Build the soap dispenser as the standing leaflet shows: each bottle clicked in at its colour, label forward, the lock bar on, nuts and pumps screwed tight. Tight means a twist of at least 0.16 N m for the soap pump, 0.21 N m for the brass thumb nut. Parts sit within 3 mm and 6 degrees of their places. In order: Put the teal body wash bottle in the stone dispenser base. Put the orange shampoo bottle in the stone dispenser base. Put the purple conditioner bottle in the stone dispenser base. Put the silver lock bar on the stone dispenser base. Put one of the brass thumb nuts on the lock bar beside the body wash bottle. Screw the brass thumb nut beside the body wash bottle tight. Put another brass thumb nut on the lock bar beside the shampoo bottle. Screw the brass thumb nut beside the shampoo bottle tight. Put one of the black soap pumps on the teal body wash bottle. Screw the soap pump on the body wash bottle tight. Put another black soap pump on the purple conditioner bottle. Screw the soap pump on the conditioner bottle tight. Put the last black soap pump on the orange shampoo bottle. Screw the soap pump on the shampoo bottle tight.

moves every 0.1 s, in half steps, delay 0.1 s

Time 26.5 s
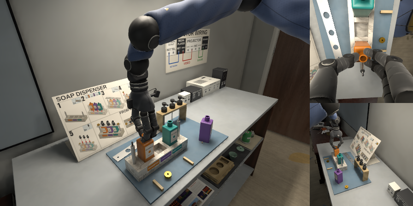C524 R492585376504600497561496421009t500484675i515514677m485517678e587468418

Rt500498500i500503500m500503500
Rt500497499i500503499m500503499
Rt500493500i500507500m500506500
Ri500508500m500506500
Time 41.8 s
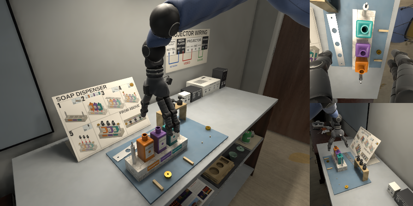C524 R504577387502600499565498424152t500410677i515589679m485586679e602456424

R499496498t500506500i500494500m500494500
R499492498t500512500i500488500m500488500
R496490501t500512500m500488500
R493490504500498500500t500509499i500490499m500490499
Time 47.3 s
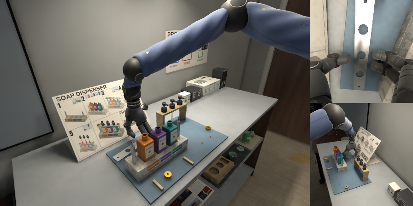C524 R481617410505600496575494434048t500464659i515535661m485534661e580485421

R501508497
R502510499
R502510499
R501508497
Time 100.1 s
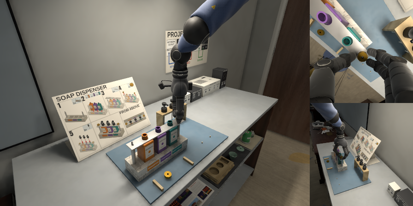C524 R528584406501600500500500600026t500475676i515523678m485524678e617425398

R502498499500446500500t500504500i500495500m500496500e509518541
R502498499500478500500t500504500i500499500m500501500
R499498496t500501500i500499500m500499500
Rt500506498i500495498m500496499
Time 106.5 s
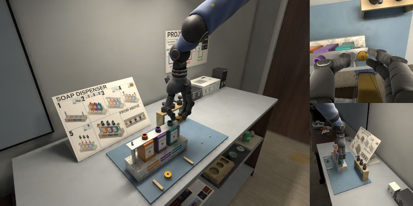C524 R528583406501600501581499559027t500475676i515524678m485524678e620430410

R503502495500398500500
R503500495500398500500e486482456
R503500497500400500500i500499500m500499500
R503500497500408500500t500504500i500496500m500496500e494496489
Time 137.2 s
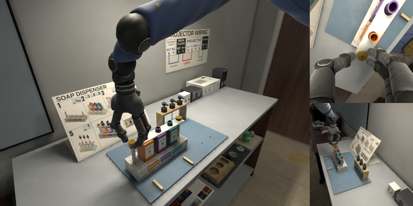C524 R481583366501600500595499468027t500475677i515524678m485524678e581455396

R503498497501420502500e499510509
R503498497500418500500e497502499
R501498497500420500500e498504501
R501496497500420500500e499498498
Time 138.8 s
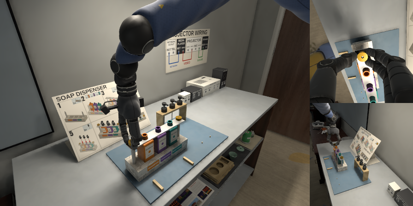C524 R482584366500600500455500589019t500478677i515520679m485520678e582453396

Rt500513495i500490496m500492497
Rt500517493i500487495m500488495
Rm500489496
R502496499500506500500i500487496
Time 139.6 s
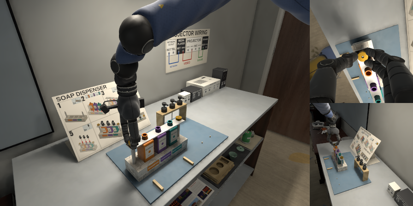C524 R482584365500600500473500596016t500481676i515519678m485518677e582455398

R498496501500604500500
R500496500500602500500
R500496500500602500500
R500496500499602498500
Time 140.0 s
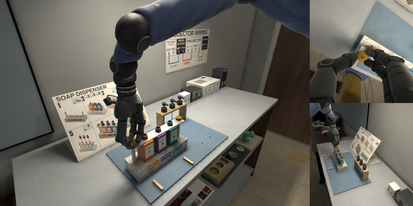C524 R481584365500600500547500588015t500480676i515519678m485518677e580464406

R500496500499602498500
R501496502502602499500
R503498501502600499500
R503498501500600500500
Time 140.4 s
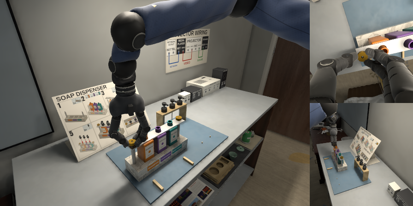C524 R481584366500600500596500529015t500480676i515519678m485518677e578473411

R503496501500598500500
R504496501499598498500
R504496501499598498500e495530512
R504496501500596500500
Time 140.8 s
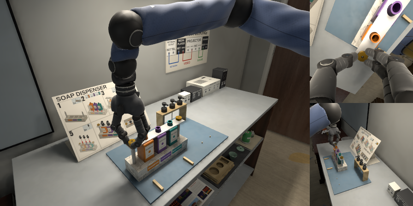C524 R481584366500600500590500456015t500480676i515518678m485517677e577482415

R504496501502590499500e500500500
R504496499500584500500e501492496
R504496499500584500500
R504496499500584500500e500500500
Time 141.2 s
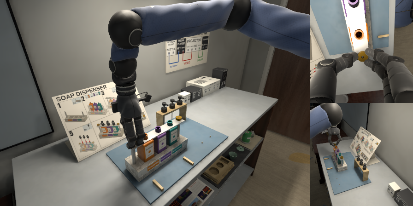C524 R481584367500600500541500409015t500481676i515518678m485518677e577483416

R504498499500582500500e501490496
R503496497500582500500
R503496497500584500500e499506503
R503498497500584500500e501492497
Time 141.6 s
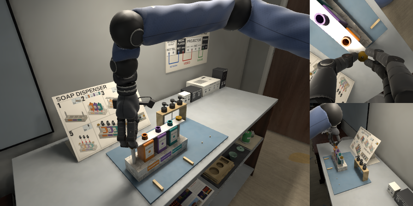C524 R482584367500600500478500402015t500481676i515518678m485518677e577484417

R503496497500582500500
R503496497500582500500e500512506
R503496497500584500500e501494497
R503496497500584500500e499498498
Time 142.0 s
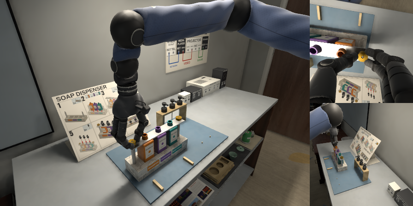C524 R482584367500600500425500434015t500481676i515518678m485518677e577484417

R501496497500584500500e497512503
R501496497500582500500e503488495
R501496497500578500500e507456481
R501496497500566500500t500510496i500492497m500493498e509446476
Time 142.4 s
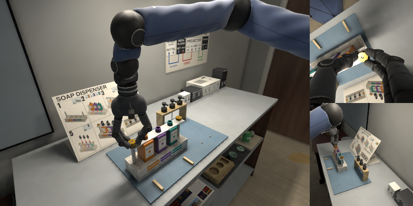C524 R482584366500600500400500492015t500481676i515518678m485518677e577482416

R501494497500538500500t500503499i500498499m500498499e509460481
R502494499500504500500t500499500i500501500m500501500e507466483
R500492500498468501500t500498500i500502500m500502500e509460481
R501492502498440501500t500497500i500503500m500503500e507474489
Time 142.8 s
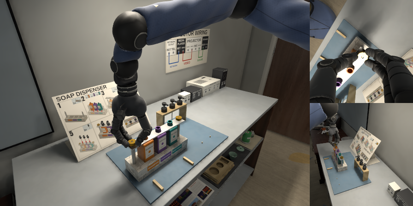C524 R482584366500600500402500521017t500480677i515519678m485519678e579473411

R503492501501418502500t500497500i500503500m500504500e505482490
R501494502501404502500i500503500e505474482
R500496500500398500500m500501500
R500496500500398500500e504464472
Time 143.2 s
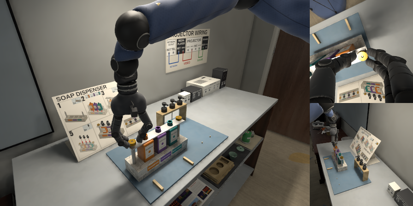C524 R482583367500600500407500464024t500476677i515523678m485523678e581466407

R500498500500398500500t500499500m500501500
R499496498500396500500e506462465
R499498498501398502500
R500496500501408502500
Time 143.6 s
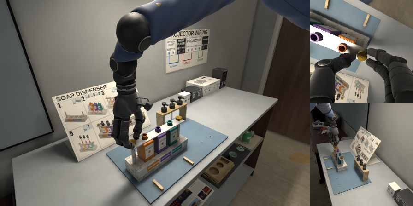C524 R482583367501600500460500408026t500475677i515524678m485524678e581457400

R499496498500416500500e499502498
R499498498500420500500
R500500500500420500500e497506503
R499496498500420500500e497504503
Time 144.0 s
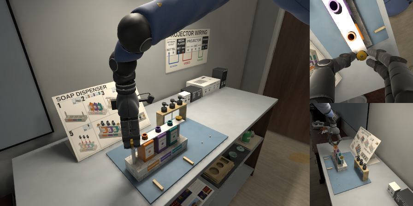C524 R481583367501600500525500403027t500475677i515524678m485524678e582454396

R499496496500420500500e495510506
R501498496500420500500e497510505
R501500497500420500500e497506503
R501498497500420500500e498508507
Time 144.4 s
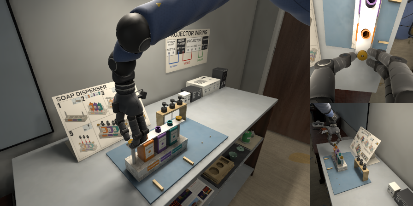C524 R481583366501600500576499436027t500475677i515524678m485524678e581455397

R503498495501420502500e498504501
R503498495501420502500e498504501
R503496495500418500500e498502501
R501496497500420500500e495508506
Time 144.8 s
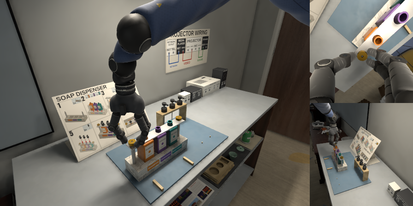C524 R481583366500600500600500492027t500475677i515524678m485524678e582455397

R501498497500420500500e497502499
R503498497500420500500e499504503
R503498497500420500500e499500498
R503498497500420500500e499504503
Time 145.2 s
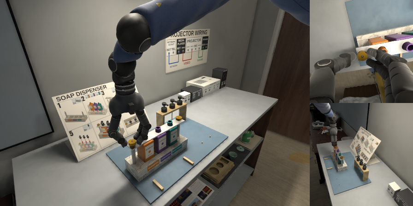C524 R481583366500600500586500551027t500475677i515524678m485524678e581455397

R503498497501420502500e499500498
R504500499501420502500e499504504
R504500499500420500500e500500500
R504500499500420500500e499504503
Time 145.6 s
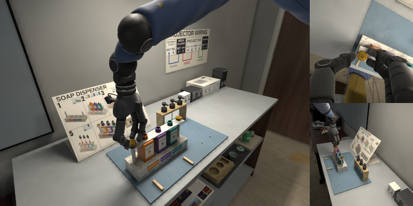C524 R481583365500600500541500591027t500475677i515524678m485524678e582454397

R504500499500420500500e498502501
R504500499500420500500t500505500i500494500m500496500e499500498
R502498499500424500500e500500500
R503498501500436500500t500505500
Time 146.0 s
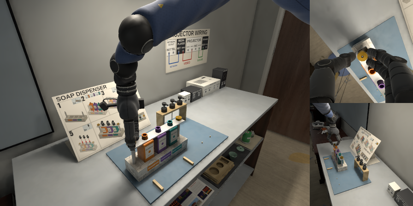C524 R482584365500600500481500598025t500475677i515523678m485523678e582454396

R503498501500462500500t500505500i500500499m500496501
Rt500501499m500496500
Rm500495500
R502498499t500505498i500497499m500497499
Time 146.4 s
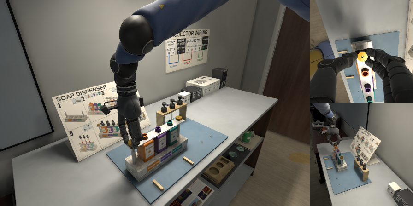C524 R482584365500600500452500588018t500479677i515520678m485519679e582452395

R501498497500508500500t500511497i500492499m500494498
R501496497500534500500t500512496i500492498
R501496497500562500500t500512496i500492498m500493497
R500498500500584500500t500513495i500491497m500491496
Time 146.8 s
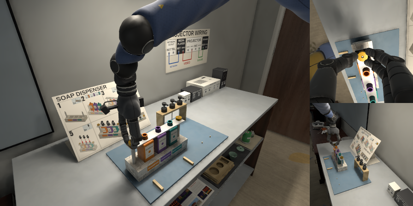C524 R482584365500600500462500593015t500481677i515519678m485518678e582453396

R500498500500600500500t500516494i500489496m500489496
R500496500502604499500t500518493i500487495m500488495
R500498500502602499500t500520492i500486495m500487495
R500498500500602500500t500521491m500486495
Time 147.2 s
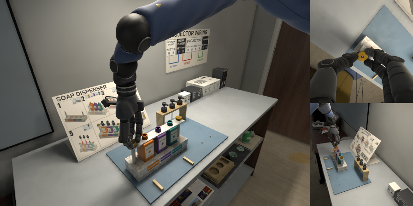C524 R481584365500600500531500595014t500481677i515518678m485517678e580462403

R500496500500602500500
R501496502500602500500t500520491i500485494
R503498501500602500500
R503498501499602498500
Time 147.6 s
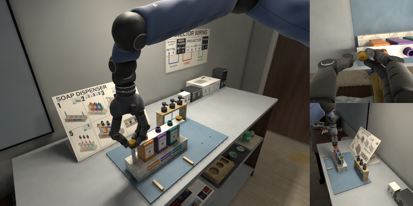C524 R481584366500600500589500546014t500481677i515518678m485517678e579471410

R503498501499600498500
R503496501502598499500
R504498501502596499500
R504498501500596500500e496530514
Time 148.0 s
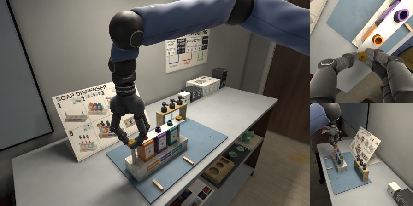C524 R481584366500600500596500471013t500481677i515518677m485517678e577480414

R504498501499596498500
R504498501499590498500e499500498
R504496499500586500500
R506496498500584500500e501512508
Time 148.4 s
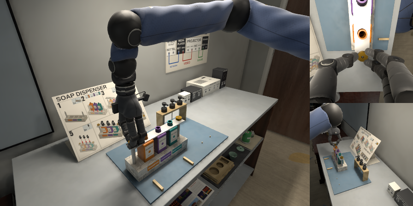C524 R481584367501600499553499415013t500482676i515518677m485517678e577483416

R504498499500582500500e499506504
R504496499500582500500e501490496
R506496498500582500500
R505498496500584500500e497512505
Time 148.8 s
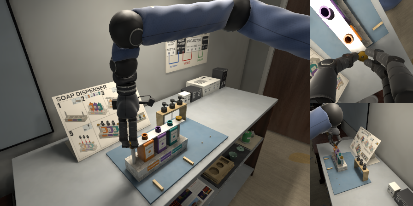C524 R481584367500600500492500400013t500482676i515518678m485517678e577483417

R503496497499584498500e498492494
R503496497500582500500
R503496497500582500500e497514505
R503496497500584500500e501494497
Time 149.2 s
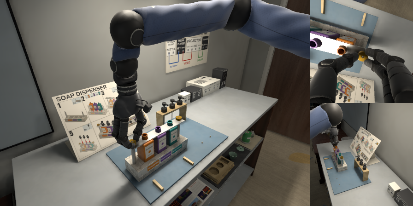C524 R482584367500600500434500424013t500482676i515518678m485517678e577484417

R503496497500584500500e501492496
R503496497500584500500
R501496497500582500500e500500500
R501496497500576500500e506464486
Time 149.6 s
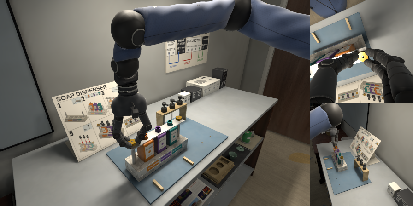C524 R482584366500600500402500478013t500482676i515518678m485517678e577485417

R501496497500562500500t500513495i500490496m500491496e507450477
R501494497500534500500t500503499i500497499m500498499e507460481
R500492500500502500500t500499500i500501500m500501500e507464483
R500492500500466500500t500498500i500502500m500502500e509460481
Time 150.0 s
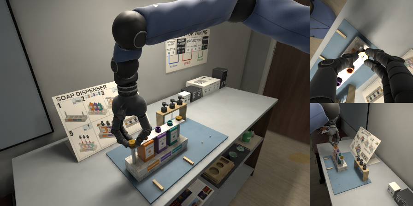C524 R482584366500600500403500523015t500481677i515519678m485518678e579476413

R502492499500438500500t500497500i500503500m500503500e509464481
R502492499500424500500t500496499i500505500m500506500e508472485
R501496502498420501500t500496499m500506500e508474485
R501496502498416501500e505482490
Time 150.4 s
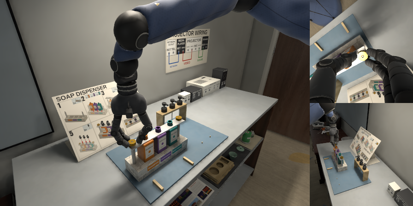C524 R482583366500600500401500483022t500477677i515522678m485521678e580468409

R500496500501408502500t500499500i500501500m500501500
R500496500501402502500
R500498500500400500500i500499500e503466470
R499498498500398500500
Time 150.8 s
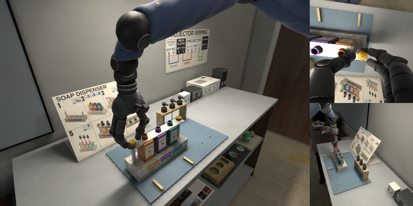C524 R482583367500600500435500424028t500474676i515525678m485525678e581462405

R499498498501404502500
R499496498501414502500e502470468
R500496500500420500500e501482477
R499496498500420500500e497504499
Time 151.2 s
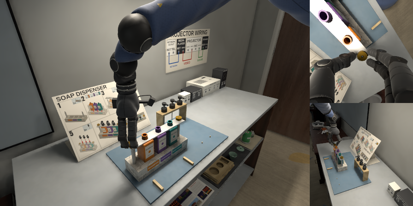C524 R482583367500600500502500400027t500475676i515524678m485525678e582454397

R499498498500420500500e496510508
R499498498500420500500e495508506
R501498496501420502500e496510508
R501498496501420502500e497506503
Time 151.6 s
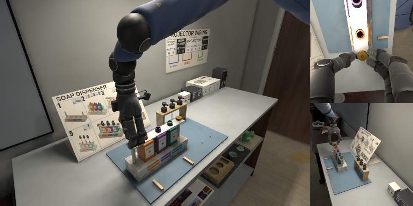C524 R481583367501600500559499419027t500475676i515524678m485525678e582454397

R501498497500420500500e495510504
R501498497500420500500e495510504
R503498497500420500500e497508503
R503496497500420500500e497500497
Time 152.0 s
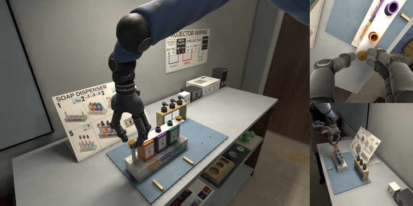C524 R481583366500600500595500468027t500475676i515524678m485525678e581455397

R503498495500420500500e497502499
R501498496501420502500e495510506
R501498497501420502500e497506505
R504498499500420500500e498502501
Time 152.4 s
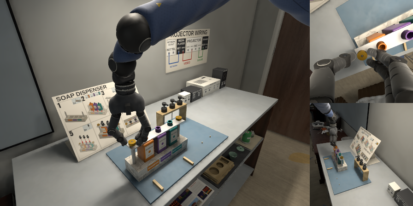C524 R481583366500600500596500528027t500475676i515524678m485525678e581455397

R503498497500420500500e499500498
R503498497500420500500e500502500
R503498497500420500500e499504503
R504500499500420500500e498502501
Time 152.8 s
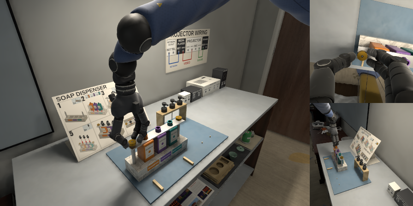C524 R481583366500600500562500578027t500475676i515524678m485525678e582455397

R504500499500420500500e499502503
R504500499501420502500e498502501
R504500499501420502500e499504503
R504498499500422500500t500504500i500495500m500495500e499500498
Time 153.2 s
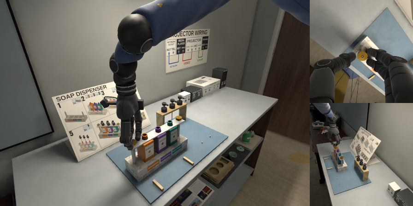C524 R482583365500600500506500600027t500475676i515524678m485525678e582454397

R502498499500426500500e500496494
R502498499500446500500t500504500i500495500m500495500
R504498499500476500500t500504500i500495500m500494500
R502498499500494500500t500499500i500500499m500494500
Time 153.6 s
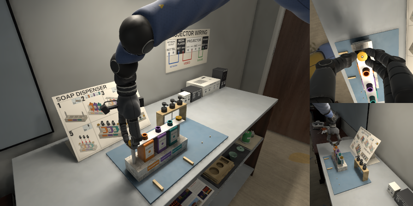C524 R482584366500600500455500589020t500478676i515520678m485520678e582453395

R502498499t500499500m500498500
Rt500507498i500494498m500495498
Rt500514495i500489497m500491496
hold
